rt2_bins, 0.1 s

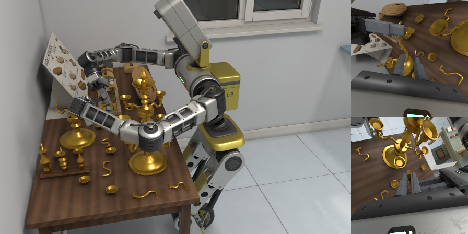R 430 -20 1041, -31 64 -70, 33 76 56, 9. L 484 22 1009, -28 -74 -61, -25 67 -70, 24. Base. Camera 484 1371 1743, -21 -84 -50, -97 25 -1

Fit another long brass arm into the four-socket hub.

0 135 118 126 113 138 110 255 130 133 132 128 128 128 199 128 128 128
